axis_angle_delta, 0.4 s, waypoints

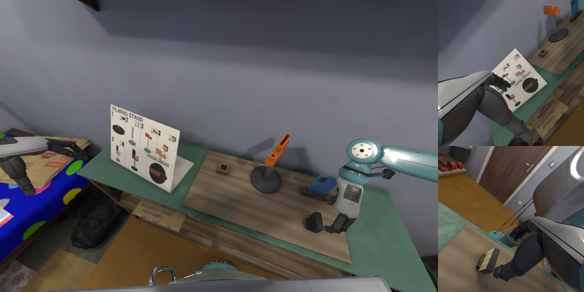R 274 -371 145, 0 1 -100, -87 49 1, 76, tips 15 2 124, 21 92 125, 4 93 125. L 347 403 322, 0 -1 -100, -87 49 0, 96, tips 15 12 123, 21 -106 124, 4 -106 125. Base. Camera 124 -3 640, 69 -2 -73, -3 -100 0

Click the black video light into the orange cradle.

right position: 0.4 -0.2 -7.0; rotation: -0.07 -0.02 1.00 9.0; gripper: 7.7; thumb: -0.1 0.0 0.0; index: 0.0 0.0 0.0; middle: 0.0 0.0 0.0
left position: 0.0 0.0 0.1
